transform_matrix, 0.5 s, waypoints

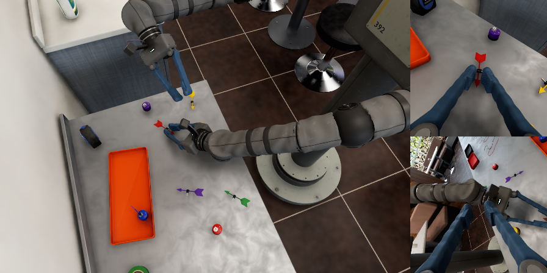R 677 -156 230, -9 89 -44, 70 -25 -66, 22. L 730 -169 19, 40 -74 -54, -88 -48 0, 11. Camera 828 273 884, -21 -38 -90, -89 45 1
right matrix: 0.703 0.704 -0.094 0.677 0.371 -0.251 0.894 -0.156 0.606 -0.664 -0.437 0.230; gripper: 0.022
left matrix: 0.260 -0.877 0.403 0.730 -0.476 -0.480 -0.737 -0.169 0.840 -0.001 -0.543 0.019; gripper: 0.011

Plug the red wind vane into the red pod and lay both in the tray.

right matrix: 0.704 0.704 -0.094 0.677 0.370 -0.251 0.894 -0.156 0.606 -0.664 -0.437 0.229
left matrix: 0.138 -0.916 0.377 0.725 -0.500 -0.393 -0.771 -0.150 0.855 -0.082 -0.512 0.052; gripper: 0.008
